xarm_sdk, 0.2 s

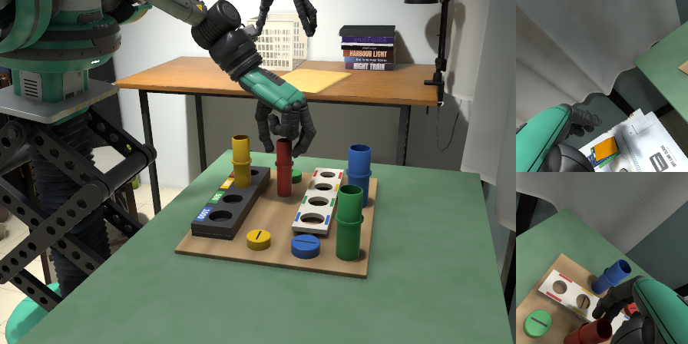R 570 -192 98, 0 0 -100, 100 -7 0, 31, tips 15 23 124, 24 69 126, 6 69 126, -10 40 66, -21 40 59. L 495 153 240, 0 0 -100, -100 0 0, 96, tips 15 12 123, 21 -106 124, 4 -106 125, -13 -107 122, -28 -104 102. Camera 736 -928 378, -25 88 -40, 96 26 -3
right.set_servo_cartesian([570.4, -191.9, 97.7, -179.7, -0.1, 86.3])
right.set_gripper_position(276)
right.move_thumb(15.2, 22.6, 124.5)
right.move_index(23.9, 68.5, 125.8)
right.move_middle(6.4, 68.9, 125.7)
right.move_ring(-9.6, 40.0, 65.8)
right.move_little(-21.0, 39.6, 59.3)
left.set_servo_cartesian([494.6, 153.4, 240.2, 179.9, 0.0, -89.9])
left.set_gripper_position(850)
left.move_thumb(15.1, 12.0, 123.1)
left.move_index(21.1, -105.7, 124.2)
left.move_middle(4.0, -106.2, 125.3)
left.move_ring(-12.5, -106.8, 121.6)
left.move_little(-28.1, -104.4, 102.2)

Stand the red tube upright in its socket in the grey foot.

right.set_servo_cartesian([570.1, -191.8, 93.5, -179.8, -0.1, 86.2])
right.set_gripper_position(196)
right.move_thumb(15.2, 26.6, 124.5)
right.move_index(23.9, 61.5, 125.8)
right.move_middle(6.4, 62.9, 125.7)
right.move_ring(-9.7, 39.9, 65.7)
right.move_little(-20.7, 39.5, 59.3)
left.set_servo_cartesian([494.4, 153.5, 240.4, 180.0, 0.0, -90.0])
